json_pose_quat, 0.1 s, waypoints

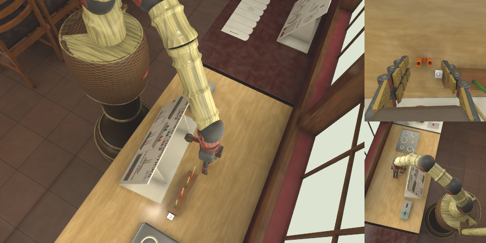R 646 -323 83, 15 0 -99, -1 -100 0, 64. Base. Camera 607 -677 1021, -12 46 -88, 92 38 7
{"arm": {"position": [0.646, -0.323, 0.083], "rotation": [0.000, -0.997, 0.006, -0.073], "gripper": 0.064}, "base": [0.000, 0.000, 0.000]}

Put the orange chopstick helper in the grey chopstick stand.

{"arm": {"position": [0.650, -0.320, 0.066], "rotation": [-0.011, -0.997, 0.004, -0.074]}, "base": [0.001, 0.000, 0.000]}
